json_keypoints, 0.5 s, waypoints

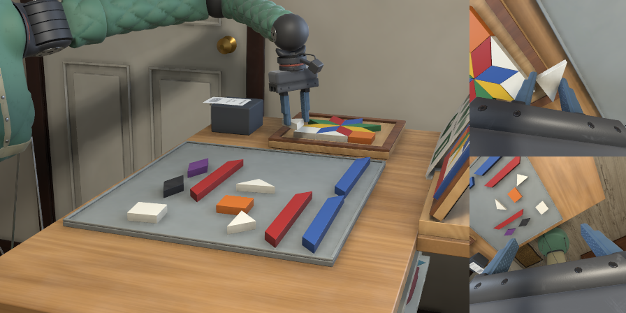R 774 -78 448, 0 0 -100, 0 -100 0, 110. L 698 513 83, 10 3 -99, -46 -89 -7, 39. Camera 1659 -900 508, -60 74 -29, 77 63 0
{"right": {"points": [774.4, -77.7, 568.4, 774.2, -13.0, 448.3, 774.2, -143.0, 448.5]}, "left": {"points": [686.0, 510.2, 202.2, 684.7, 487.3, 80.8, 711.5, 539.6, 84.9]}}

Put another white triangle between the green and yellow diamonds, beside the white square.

{"right": {"points": [774.1, -77.6, 568.5, 773.9, -12.7, 448.4, 773.9, -142.7, 448.6]}, "left": {"points": [632.1, 617.5, 198.0, 631.1, 611.7, 75.5, 674.1, 637.3, 84.5]}}
